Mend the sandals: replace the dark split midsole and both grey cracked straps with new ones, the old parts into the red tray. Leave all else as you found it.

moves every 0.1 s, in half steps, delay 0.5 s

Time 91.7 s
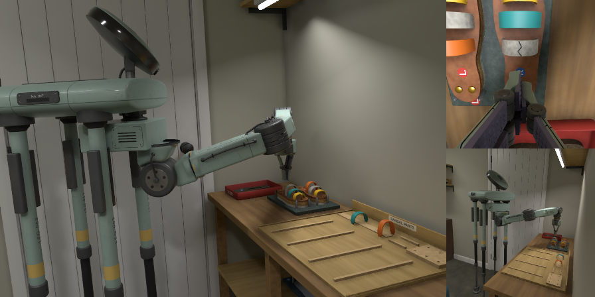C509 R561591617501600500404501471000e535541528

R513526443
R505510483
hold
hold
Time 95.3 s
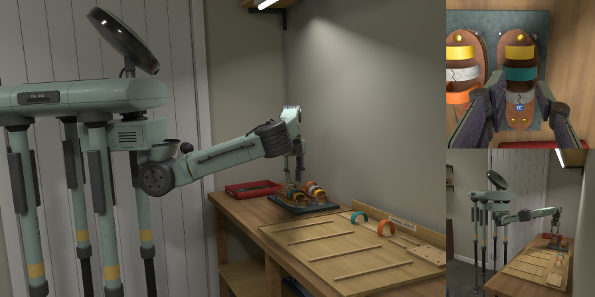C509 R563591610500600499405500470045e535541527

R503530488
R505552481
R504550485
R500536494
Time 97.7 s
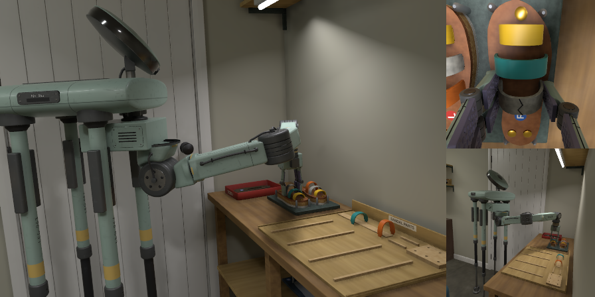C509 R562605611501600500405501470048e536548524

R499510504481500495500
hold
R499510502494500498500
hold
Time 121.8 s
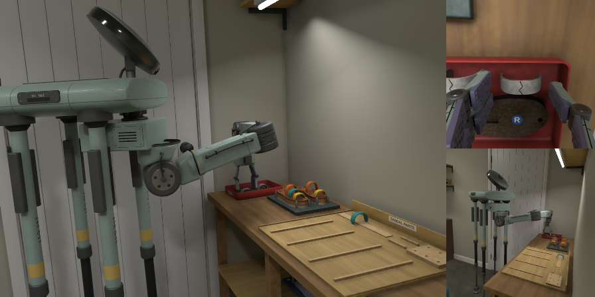C509 R521602651500600500406500465067e532542559

R570496417
R570494417
R570496417
R569498419
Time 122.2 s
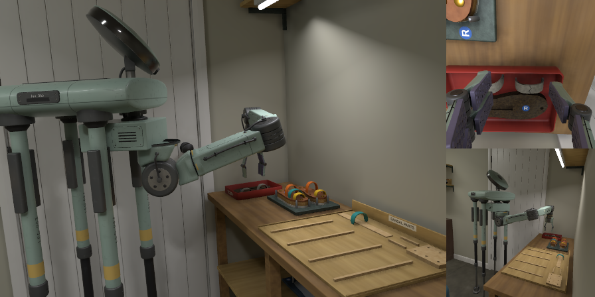C509 R532591638497600509406500465067e535541540

R572500418
R571502420
R575504421498502499500
R575506421496502499500
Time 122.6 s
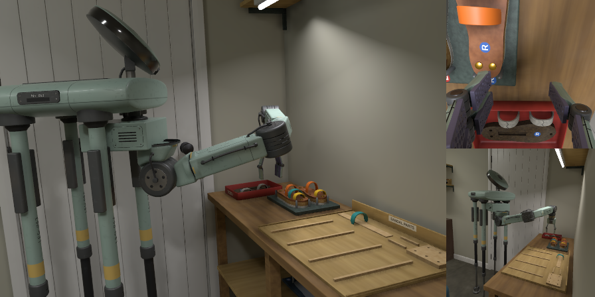C509 R547590620497600509406500465067e535543524

R575510421494504498500
R577514421493504496500
R575516427493504496500
R578516426494504498500
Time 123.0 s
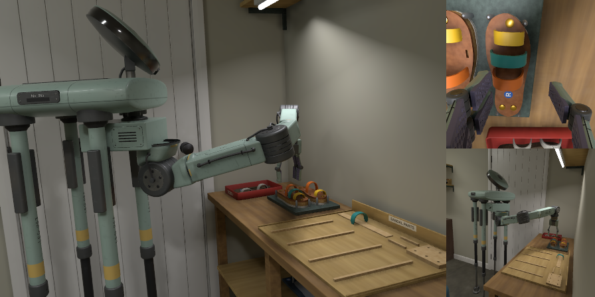C509 R563590602497600508406500465067e534545512

R576518423494504498500
R575520423495504497500
R569522419495504497500
R560524417
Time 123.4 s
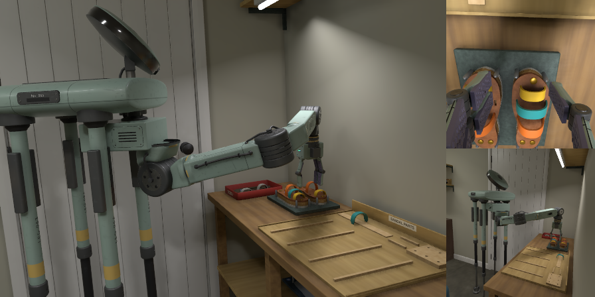C509 R579593585498600505405500468066e532547506

R551530410
R541530416
R523520446
R507506483
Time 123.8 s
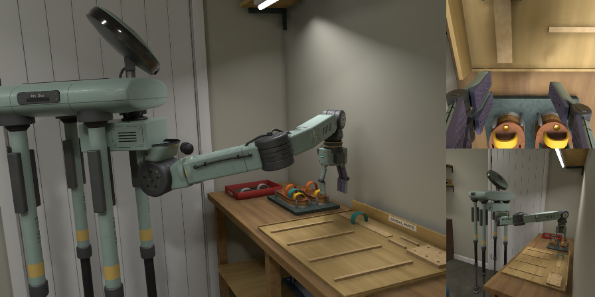C509 R596597568499600501404499470067e532549505

hold
hold
R502520499
R503536497499498498500
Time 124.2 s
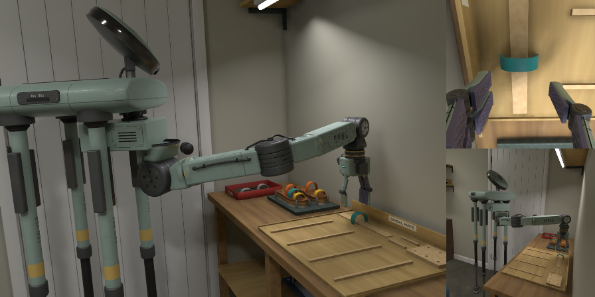C509 R606603549499600500404499471067e531552500

R501536498
R498526499
R500520500
R500518500
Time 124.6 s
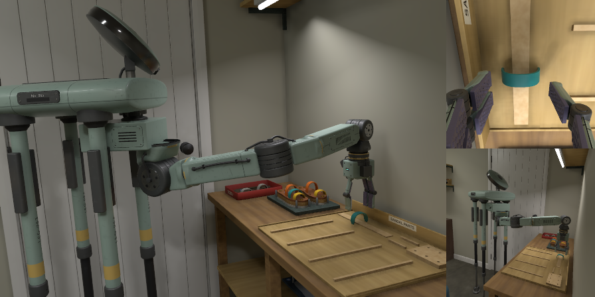C509 R606603549500600500404500471067e531553500

R500512500
hold
hold
R500500500500500500476
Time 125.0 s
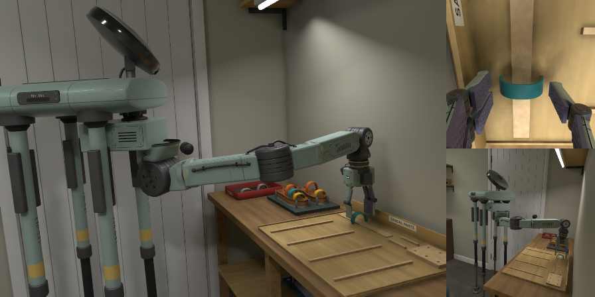C509 R606610548501600500405501470067e531556499

hold
hold
hold
hold
hold
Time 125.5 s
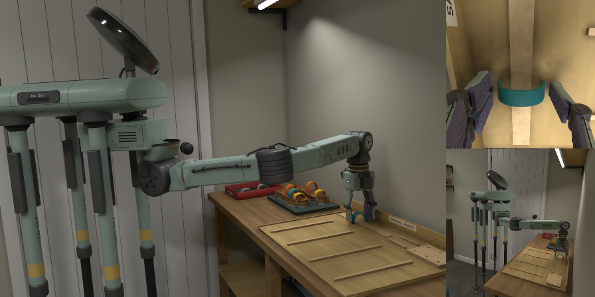C509 R607612548501600500405501470067e531556498

hold
hold
hold
hold
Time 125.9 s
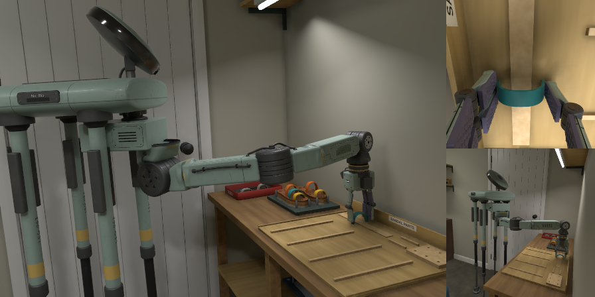C509 R607612548501600499405500470055e531556498

R499456504
R497416512
R488414538
R479444565
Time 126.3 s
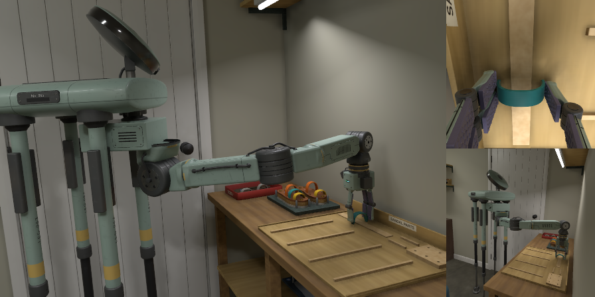C509 R607612548501600499405500470054e531556498

R473468584
R468480595
R467486599
R467490599
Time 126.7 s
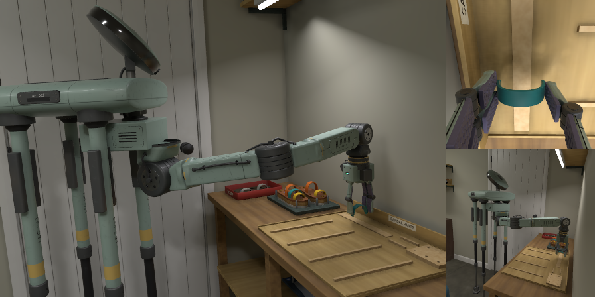C509 R606601550501600500405501470054e531550501

R468494597
R469496599
R469500599
R470506597
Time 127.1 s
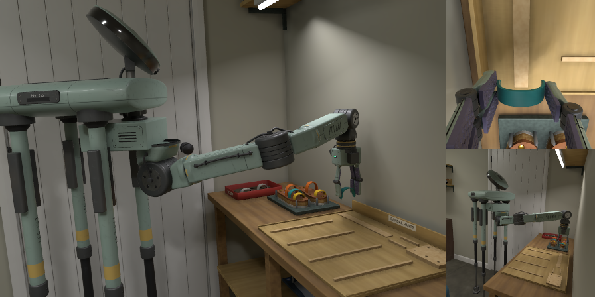C509 R600594569501600499405501470054e534546511

R471512594
R473518586
R484512554
R495504519
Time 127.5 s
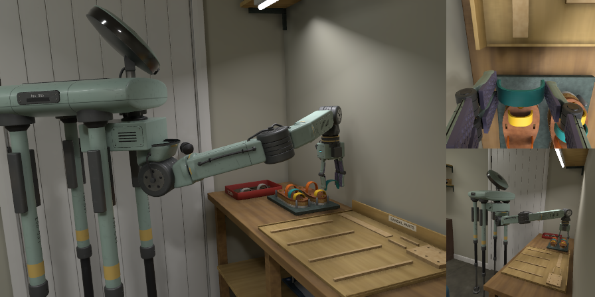C509 R593593590501600499405500470054e536546524

R500500500502502501500
R501500498
R501502498
R501514498
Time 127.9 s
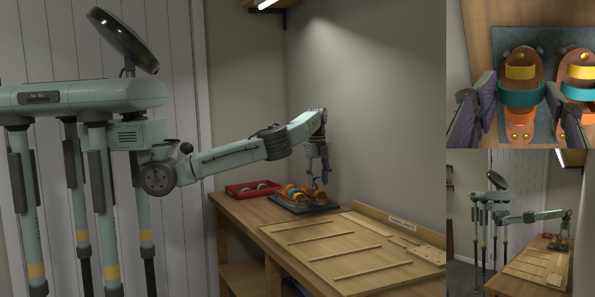C509 R587596610500600499405500470054e537547536

R501526498
R502530501
R502526501502498501500
R500520500
